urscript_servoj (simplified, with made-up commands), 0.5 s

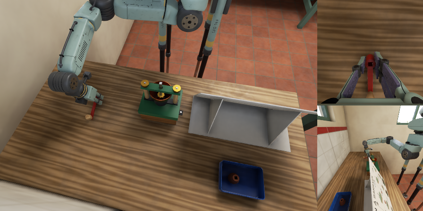R joints 82 101 -99 86 103 -99 3, 596 -366 32, -30 1 -96, 2 100 0, 22. Torso joints 612. Base. Camera 932 11 725, -45 -11 -89, -19 98 -2
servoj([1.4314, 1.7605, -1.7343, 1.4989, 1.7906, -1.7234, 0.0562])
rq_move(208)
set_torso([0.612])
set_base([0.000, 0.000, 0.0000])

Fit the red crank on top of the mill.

servoj([1.4332, 1.7664, -1.7262, 1.4990, 1.7956, -1.7312, 0.0557])
rq_move(221)
